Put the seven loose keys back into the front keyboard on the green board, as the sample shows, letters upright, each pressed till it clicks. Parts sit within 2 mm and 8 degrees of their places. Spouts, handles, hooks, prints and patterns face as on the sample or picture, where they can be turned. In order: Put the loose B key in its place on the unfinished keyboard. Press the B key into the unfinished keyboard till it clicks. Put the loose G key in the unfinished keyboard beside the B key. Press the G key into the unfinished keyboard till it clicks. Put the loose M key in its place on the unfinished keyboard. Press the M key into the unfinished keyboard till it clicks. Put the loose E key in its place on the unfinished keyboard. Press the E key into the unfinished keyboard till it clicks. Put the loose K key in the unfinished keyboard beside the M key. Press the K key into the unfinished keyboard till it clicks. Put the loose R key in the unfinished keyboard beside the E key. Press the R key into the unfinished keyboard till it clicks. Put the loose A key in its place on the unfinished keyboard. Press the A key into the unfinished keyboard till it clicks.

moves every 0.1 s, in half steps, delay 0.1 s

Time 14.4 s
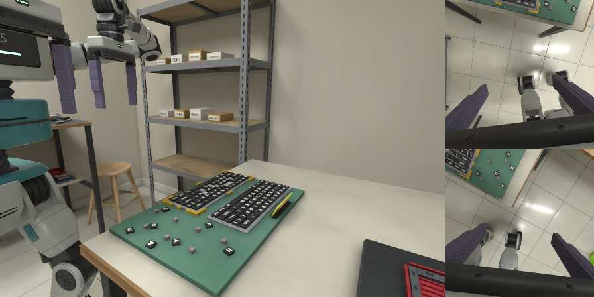C514 R423512342500600500475500403128e377456284 L423512421500600500475500403128e426460495

hold
B502500495
B505500484
B510500468
B516499453
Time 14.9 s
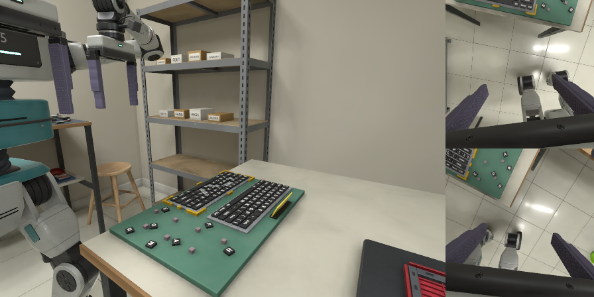C514 R422512339500600500472500404128e375456283 L425512418500600500472500404128e429460492

R499500497 L502500496 B520499441
B522499434
R499500497 B523499430
B523498431
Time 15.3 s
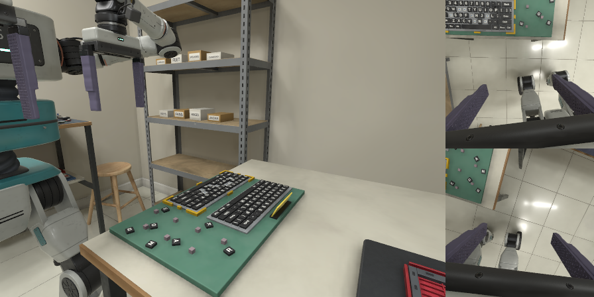C514 R418512323500600500458500409128e362456275 L433512400500600500458500409128e450460472

B521498436
B518499445
B514500457
B509500472
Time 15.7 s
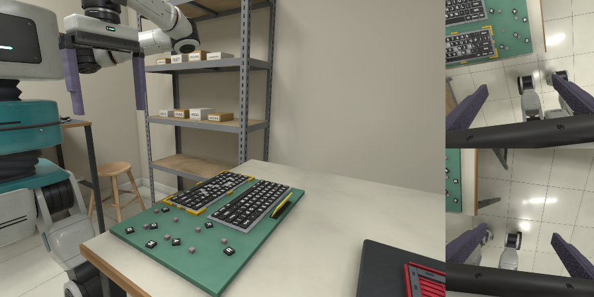C514 R409512303500600500440500420128e345456268 L440512375500600500440500420128e470460445

R501500503 L499500502 B504500488
R501500503 L498500504
hold
hold
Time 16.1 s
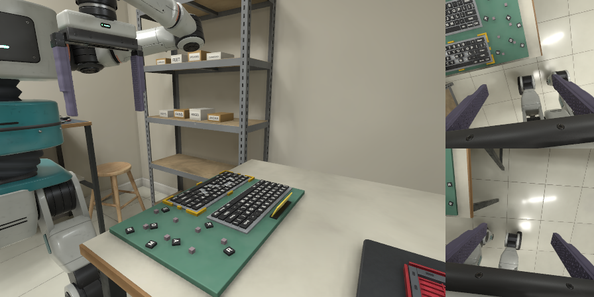C514 R407512300500600500437500422128e341456267 L440512372500600500437500422128e474460437

L501500498
R500500500
hold
hold
hold
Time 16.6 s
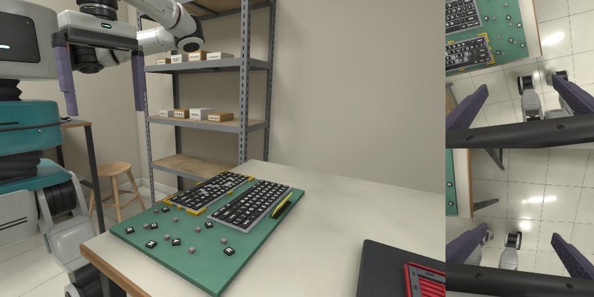C514 R407512300500600500437500422128e341456267 L440512372500600500437500422128e474460437

L503516495500502500460
L507534490500506500460
L510556485500508500460
L513574480500510500460
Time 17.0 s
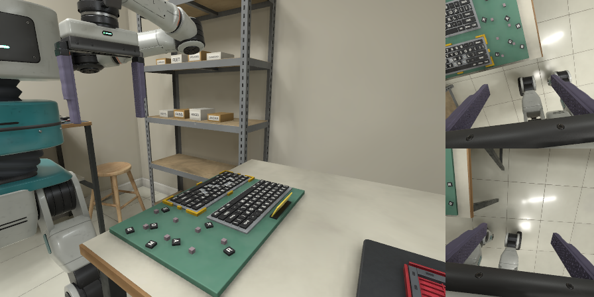C514 R407512300500600500437500422128e341456267 L441517370500600500435500424111e474462437

L515586476500514500460
L519592474500516500460
L519594474498514499462
L517594473498514499500e500540484
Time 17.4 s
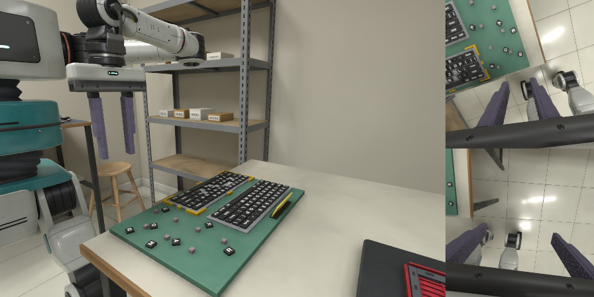C514 R407512300500600500437500422128e341456267 L445537365500600501427500431032e475471434

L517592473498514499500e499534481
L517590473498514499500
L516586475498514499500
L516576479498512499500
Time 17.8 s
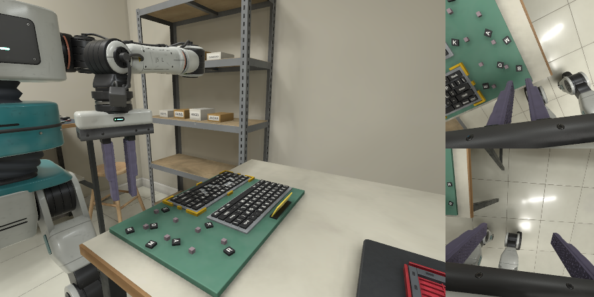C514 R407512300500600500437500422128e341457267 L449557359500600501420500439023e475480430

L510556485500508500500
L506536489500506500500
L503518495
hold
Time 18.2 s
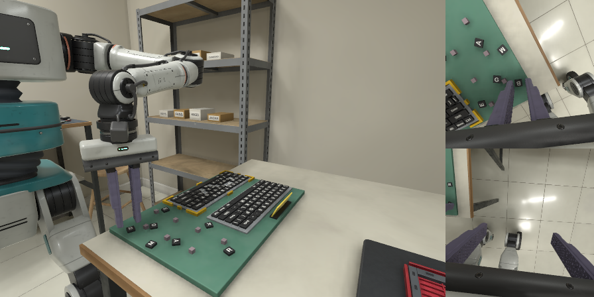C514 R407512300500600500437500422128e341457267 L451567356500600501417500444023e474486426

hold
hold
L502498508
L504498523
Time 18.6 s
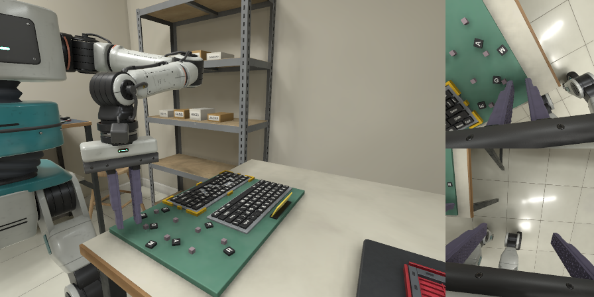C514 R407512300500600500437500422128e341457267 L451568356500600500417500444023e474487426

L508500541
L508502552
L506504544
L504506527500498500500
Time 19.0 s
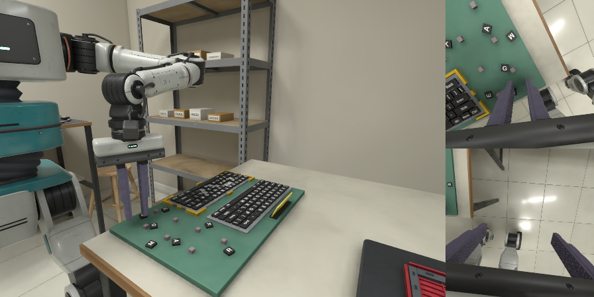C514 R407512300500600500437500422128e341457267 L452568365500600500417500444023e475486434

L502504513
hold
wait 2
L501498503
L502496505
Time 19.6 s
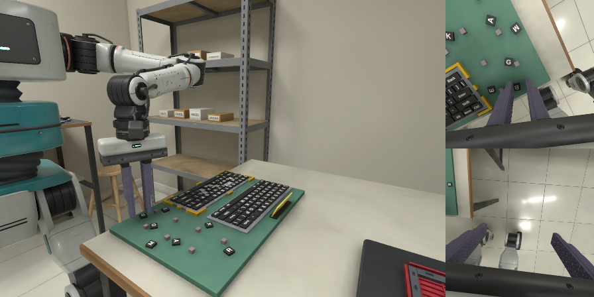C514 R407512300500600500437500422128e341457267 L453569368500600500417500444023e474487438

L501496510500502500500
L502498513
L501502510
L502504505
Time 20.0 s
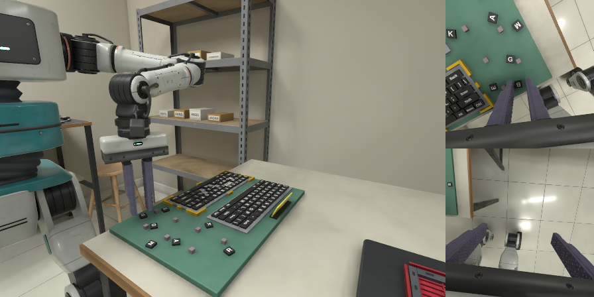C514 R407512300500600500437500422128e341457267 L453568370500600500417500444023e474486440

L501504503
hold
hold
hold
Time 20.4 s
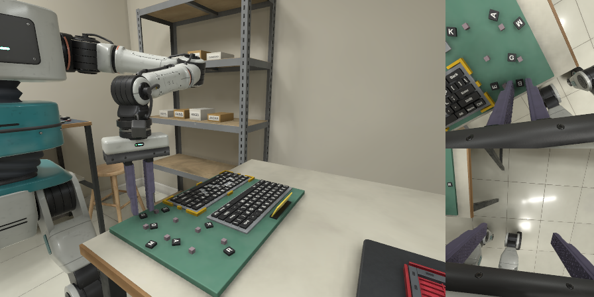C514 R407512300500600500437500422128e341457267 L453569371500600500417500444023e474486441

L498508499e500496496
L498516499
L500514500
L499510502
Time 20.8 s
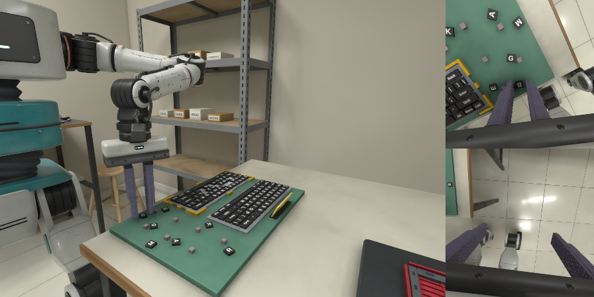C514 R407512300500600500437500422128e341456267 L453571371500600500417500444023e474486440

L500504500
hold
hold
L500500500500500500477
hold
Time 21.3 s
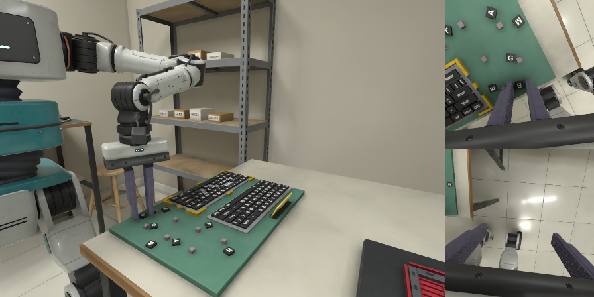C514 R407512300500600500437500422128e341456267 L453572371500600500417500444023e474487440

hold
hold
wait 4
L500488500
L502474501500502500500
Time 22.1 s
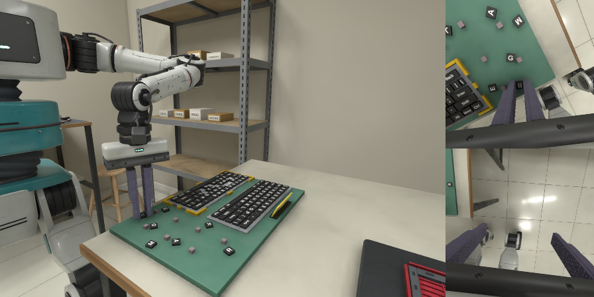C514 R407512300500600500437500422128e341456267 L453572371500600500417500444015e474487440

L508472507500514500500
L514478517500530500500
L524486527500550500500
L533492536500568500500
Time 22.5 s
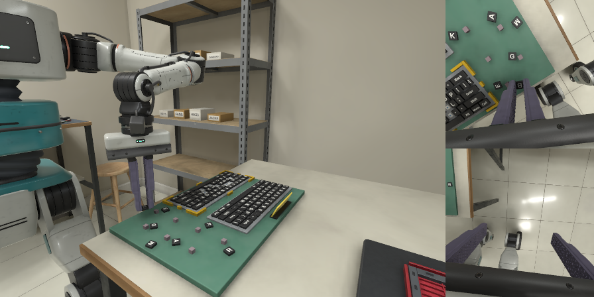C514 R407512300500600500437500422128e341456267 L454566372500600500411500454015e474484443

L536496542502580501500
L539498546502584501500e490484547
L540500547501586498500e488482551
L540502547501588498500e487488545
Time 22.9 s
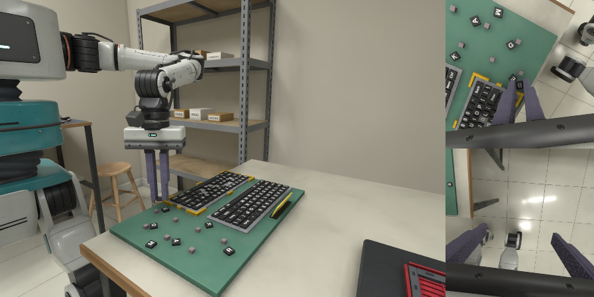C514 R407512300500600500437500422128e341456267 L462565381499600500400499509015e472481454

L539502546500590500500e485490544
L541500545500588500500
L541498545500588500500
L539500546500588500500
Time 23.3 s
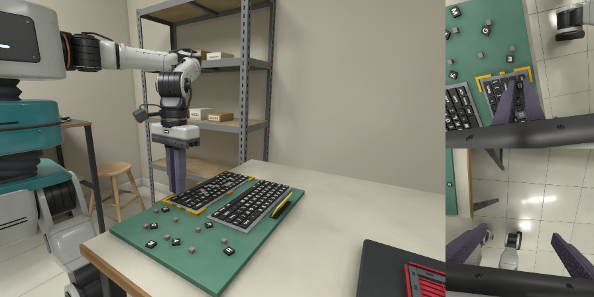C514 R407512300500600500437500422128e341456267 L471565391500600500426500568015e469479464

L540500544501588498500
L541500545501588498500
L540500547500588500500
L539502546500586500500
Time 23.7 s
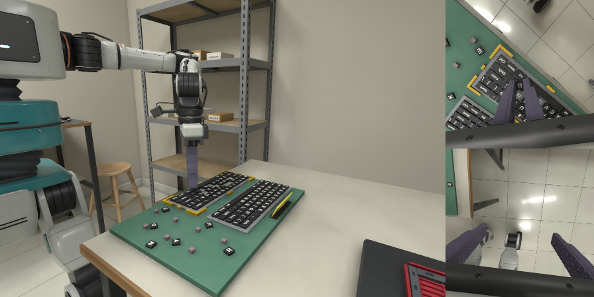C514 R407512300500600500437500422128e341456267 L478565400500600500475500597015e465478472

L536502542500582500500
L535504537501574498500
L526510528501556498500
L516514518500536500500
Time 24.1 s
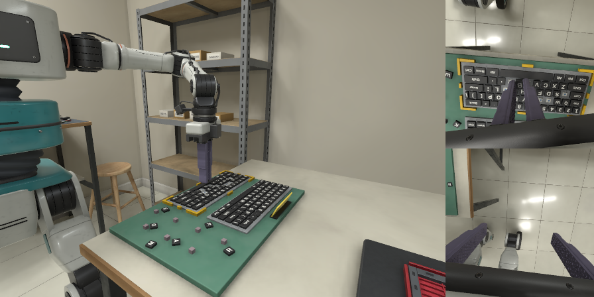C514 R407512300500600500437500422128e341456267 L486566409500600500536500593015e461478478

L509510509500518500500
hold
hold
hold
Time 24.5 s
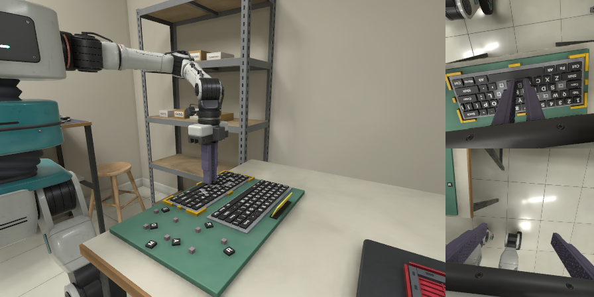C514 R407512300500600500437500422128e341456267 L490568413500600500557500582015e461478479

L500504500
L500508500
L500510500
L501508498500502500510
L501504498500502500505
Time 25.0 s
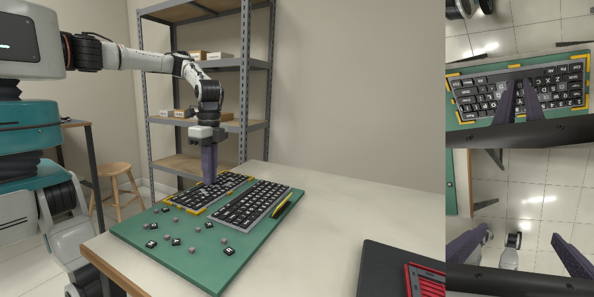C514 R407512300500600500437500422128e341456267 L490569413500600500557500582015e461478478

L500500500500500500500
L500500500
hold
hold
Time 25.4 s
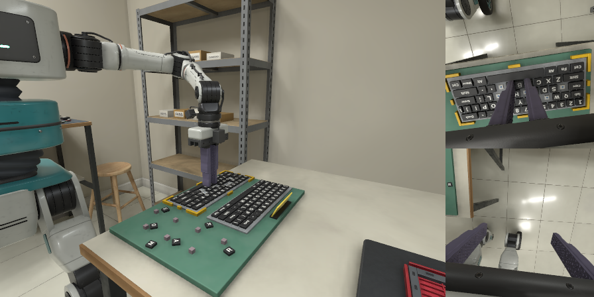C514 R407512300500600500437500422128e341456267 L490570413500600500557500582020e461478478

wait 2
L500496500
L500492500500500500480
hold
L499498502
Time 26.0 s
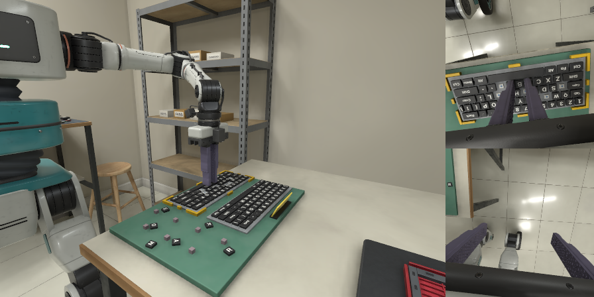C514 R407512300500600500437500422128e341456267 L490569413500600500557500582020e461478478

hold
hold
L500506500
L500512500
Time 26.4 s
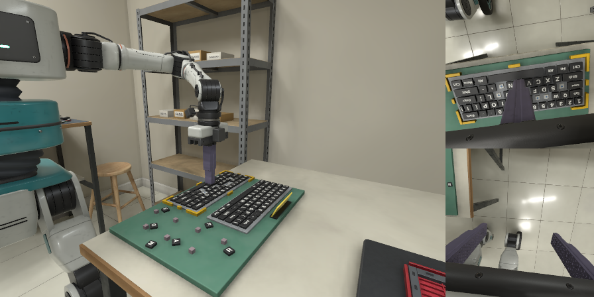C514 R407512300500600500437500422128e341456267 L490569413500600500557500582000e461478479

L500518500
L500522500e507498492
L500530500
L500534500
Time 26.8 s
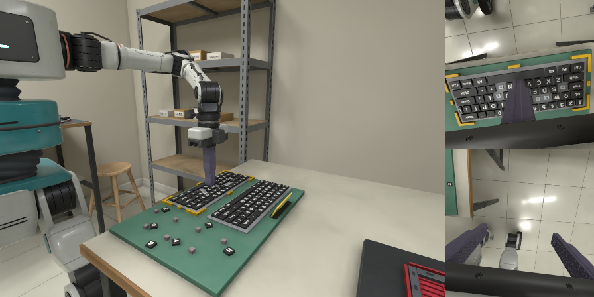C514 R406512300500600500437500422128e341456267 L490570413501600500557500582000e461478478

hold
hold
L500510500
L499486497500498500524
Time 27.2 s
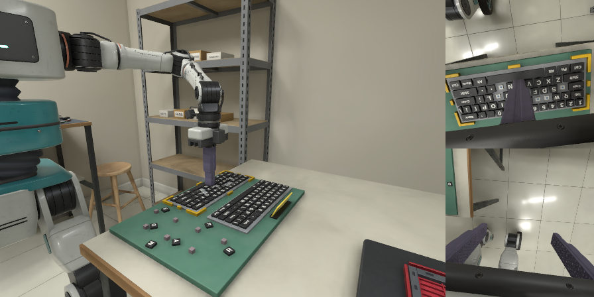C514 R406512300500600500437500422128e341456267 L490570413500600500557500582000e461478477

L492476482500490500500
L480474462498480499500
L466486436498468499500
L457494415500454500500
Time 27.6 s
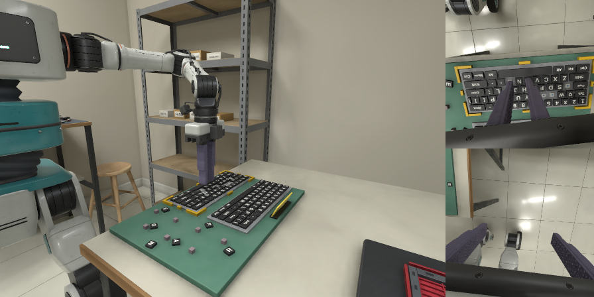C514 R407512300500600500437500422128e341456267 L487566407500600500548500588024e462477476

L448498399500446500500
L445500392500444500500e540504406
L445500392500442500500e535504403
L446500393500440500500e528504399
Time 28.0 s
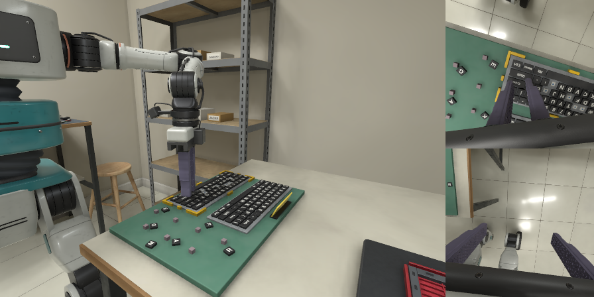C514 R407512300500600500437500422128e341456267 L476565385500600500511500599024e470479460

L448504399500444500500
L453506411498452499500
L466514433497464501500
L478518456497476501500
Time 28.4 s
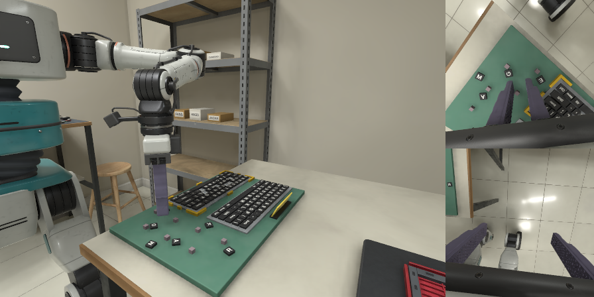C514 R407512300500600500437500422128e341456267 L465566365500600501472500596024e475481438

L489514478500488500500
L497504494500496500500
hold
hold
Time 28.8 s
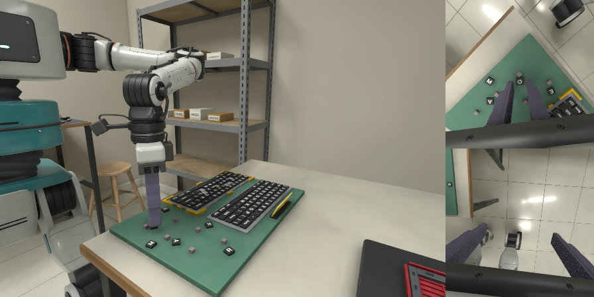C514 R407512300500600500437500422128e341456267 L463569360500600501464500593024e475483432

L501508503
L501516503
L501516503
L500510500
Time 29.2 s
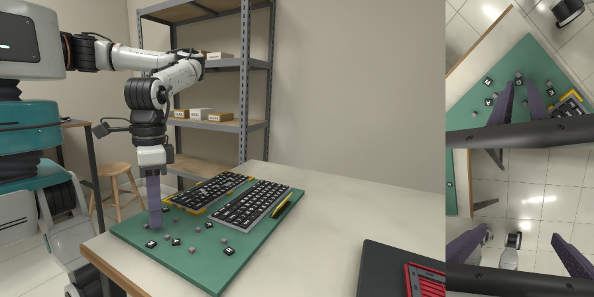C514 R407512300500600500437500422128e341456267 L463571361500600500465500594024e475484432

hold
L500502500
L500500500500500500476
hold
L500500500
hold
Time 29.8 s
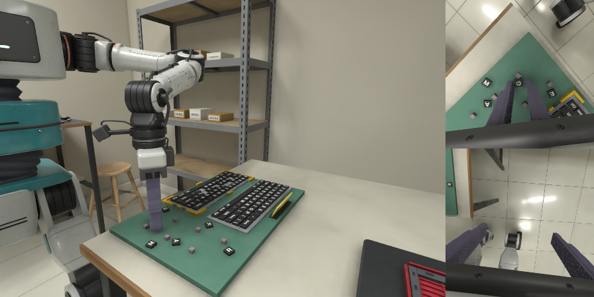C514 R407512300500600500437500422128e341456267 L463572361500600500465500594024e475484432

hold
hold
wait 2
L500488500
L501476503
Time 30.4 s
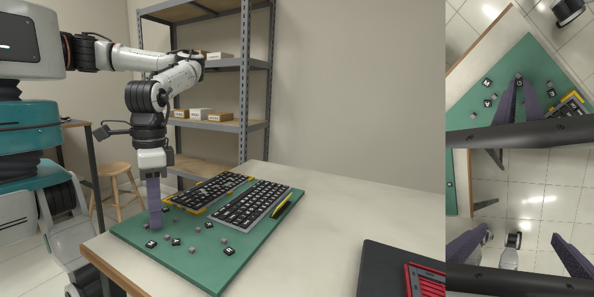C514 R407512300500600500437500422128e341456267 L463571361500600500465500594015e475484432

L511472517500494500500
L524478536500486500500
L541486563500478500500e498480567
L553492586500472500500
